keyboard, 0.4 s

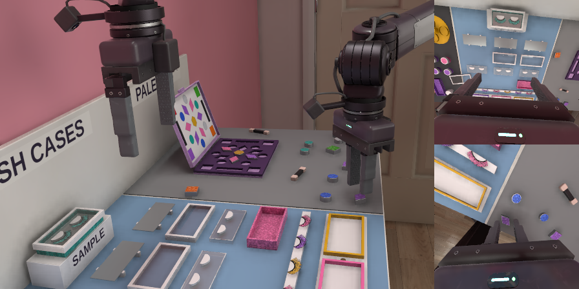R 223 356 728, 0 100 0, -29 0 96, 29. L -100 183 566, 0 100 0, 29 0 96, 110. Base. Camera 391, -2 35 94, 100 7 0

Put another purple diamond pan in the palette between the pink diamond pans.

R> d1 f1 q1
